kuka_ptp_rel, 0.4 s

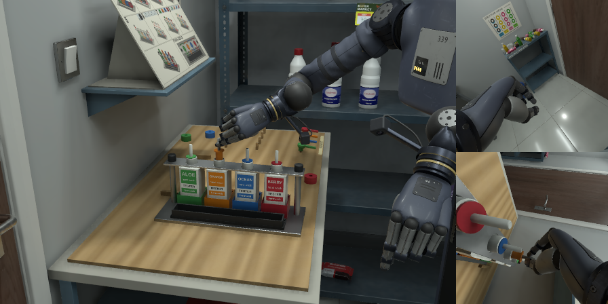R joints 40 39 -61 119 -9 -76 5, 577 -178 199, 61 -58 -54, 72 69 7, 0, tips 15 37 124, 16 53 126, 6 45 62, -10 43 56, -22 42 51. L joints 78 81 -94 124 31 -71 107, 499 410 202, 24 -5 -97, -69 -71 -14, 0, tips 15 -37 124, 17 -57 126, 6 -44 74, -10 -40 66, -21 -39 60. Torso joints 782. Base. Camera 915 931 610, -29 -89 -35, -95 31 -1

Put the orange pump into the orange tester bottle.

R: PTP_REL {A1 -0.89, A2 0.16, A3 -1.75, A4 -1.70, A5 -2.15, A6 1.82, A7 2.24}
L: PTP_REL {A1 0.02, A2 0.04, A3 0.02, A4 0.06, A5 0.02, A6 -0.03, A7 -0.01}
L: GRIP(0.2)
